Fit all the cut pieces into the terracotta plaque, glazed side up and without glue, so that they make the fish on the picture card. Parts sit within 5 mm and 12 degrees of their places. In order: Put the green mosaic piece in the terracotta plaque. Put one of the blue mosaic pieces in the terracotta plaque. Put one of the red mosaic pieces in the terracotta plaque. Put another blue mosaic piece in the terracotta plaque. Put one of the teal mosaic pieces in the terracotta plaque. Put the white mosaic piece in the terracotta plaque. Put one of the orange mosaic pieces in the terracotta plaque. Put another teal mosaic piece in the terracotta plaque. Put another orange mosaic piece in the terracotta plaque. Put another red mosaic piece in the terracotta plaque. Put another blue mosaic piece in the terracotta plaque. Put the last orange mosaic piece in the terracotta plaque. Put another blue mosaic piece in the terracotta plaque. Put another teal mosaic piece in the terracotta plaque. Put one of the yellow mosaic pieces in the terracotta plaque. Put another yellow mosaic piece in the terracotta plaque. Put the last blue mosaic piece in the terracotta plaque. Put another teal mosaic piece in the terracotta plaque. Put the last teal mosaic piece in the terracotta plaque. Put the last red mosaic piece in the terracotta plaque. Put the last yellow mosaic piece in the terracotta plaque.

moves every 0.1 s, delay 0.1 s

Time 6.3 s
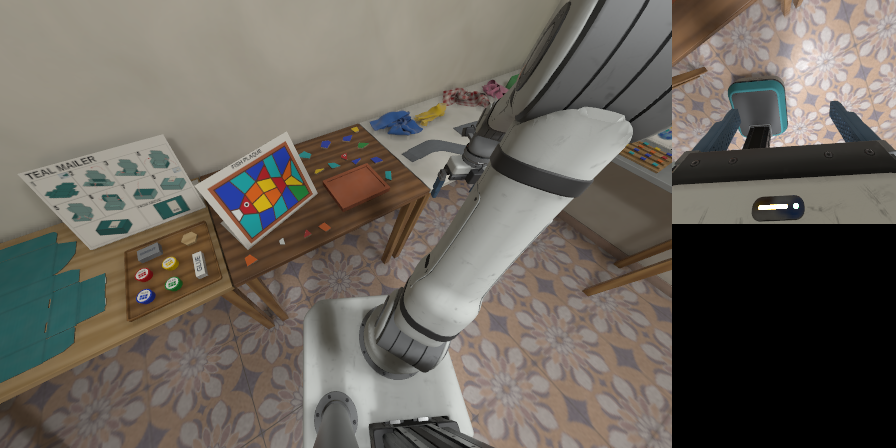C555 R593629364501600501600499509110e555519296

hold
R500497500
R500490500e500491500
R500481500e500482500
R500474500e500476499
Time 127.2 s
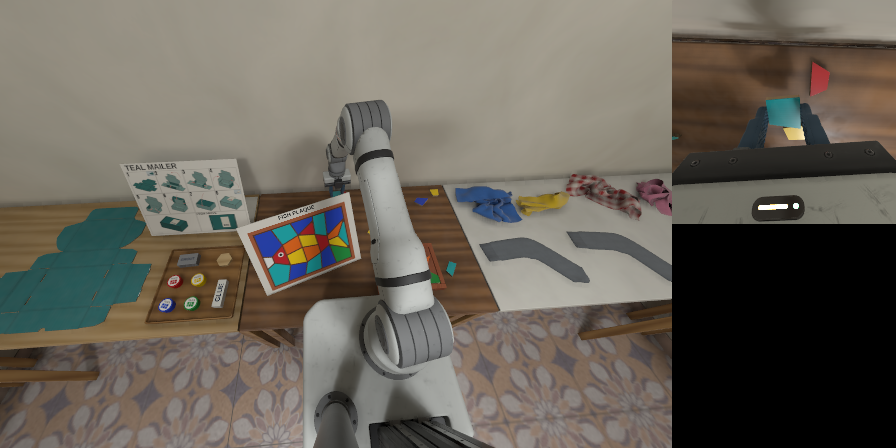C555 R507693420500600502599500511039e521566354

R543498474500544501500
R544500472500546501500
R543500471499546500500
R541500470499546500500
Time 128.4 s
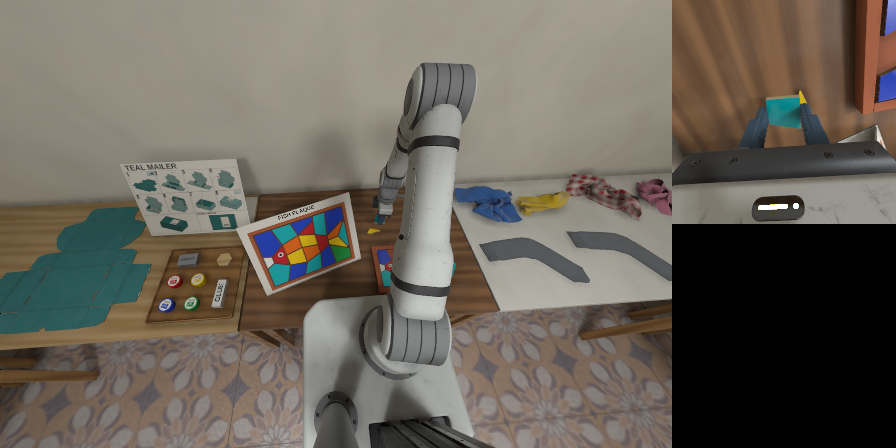C555 R551692384500600501484501401039e547549344

R518500452500546500500
R515499449499546500500
R510502451499542500500
R506506457499536500500
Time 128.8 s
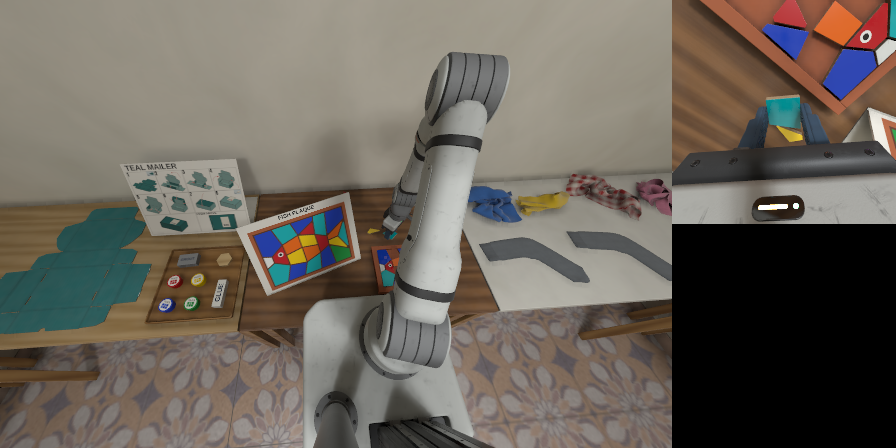C555 R559692365500600501428501431039e554544338

R503508467499526500500
R501506478500517500500
R501504487500509500500
R500502494500504500500
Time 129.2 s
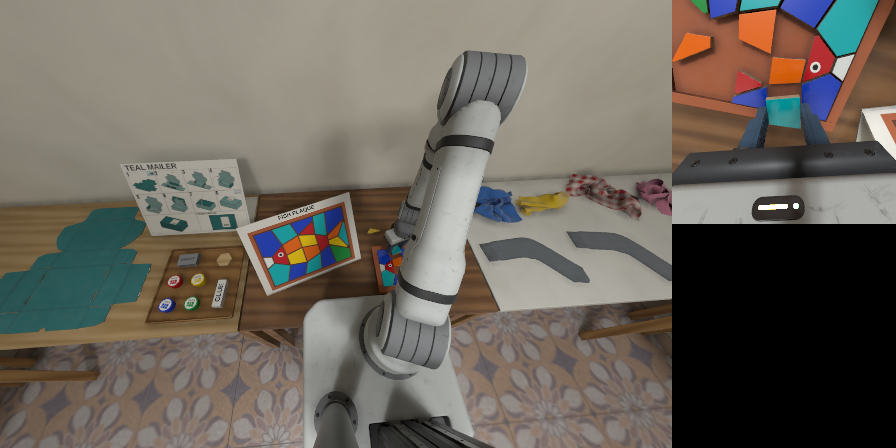C555 R561695351500600501407500464039e557544337

hold
hold
hold
hold
R501502501500499500500
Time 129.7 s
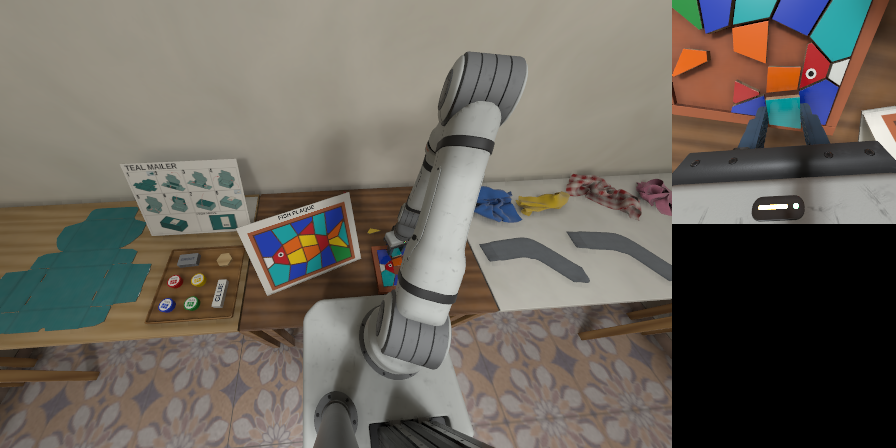C555 R561695349500600501405500467039e558544338

R501504502500498500500
R501506501
R501506501
R500506500
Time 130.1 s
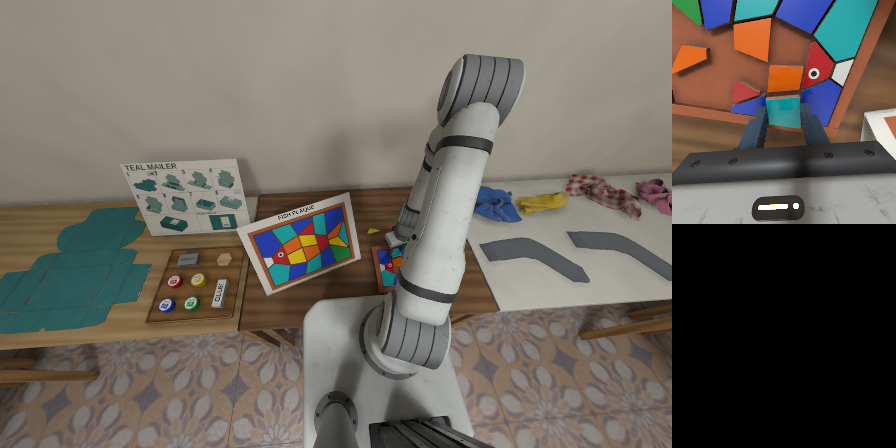C555 R561697349500600500406500466039e558546339

R500505500500500500510
R500504500500500500506
hold
R500500499
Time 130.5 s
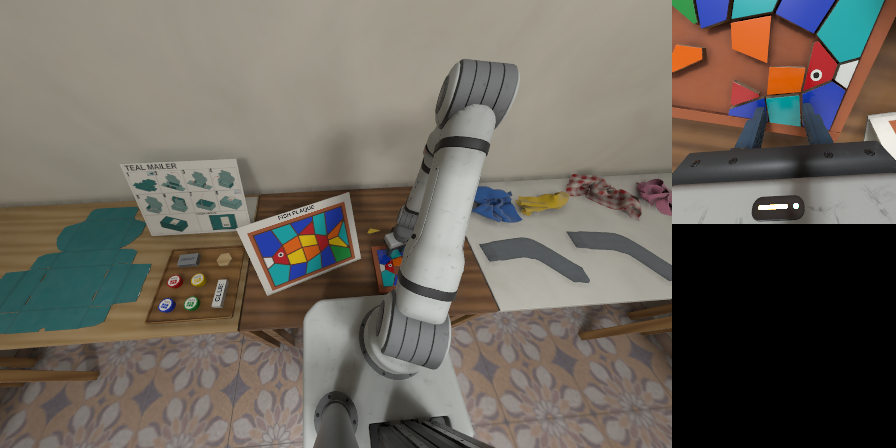C555 R561699350500600500406500466049e559548341

hold
hold
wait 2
R500494501
R498488503500498500494
